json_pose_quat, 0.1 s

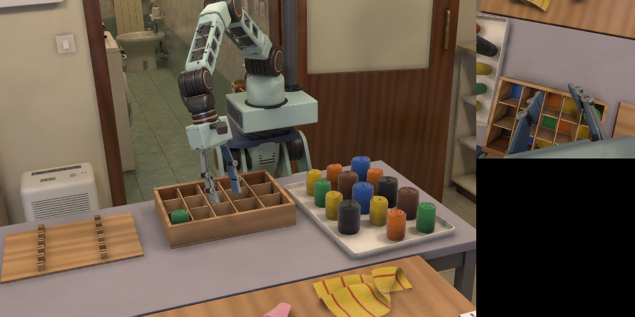R 606 -308 136, 25 14 -96, 47 -88 0, 63. Base. Camera 1948 -633 801, -89 24 -39, 28 96 -5
{"arm": {"position": [0.606, -0.308, 0.136], "rotation": [0.036, -0.960, -0.242, -0.137], "gripper": 0.063}, "base": [0.000, 0.000, 0.000]}

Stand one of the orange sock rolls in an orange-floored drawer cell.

{"arm": {"position": [0.626, -0.255, 0.136], "rotation": [0.041, -0.961, -0.235, -0.139]}}
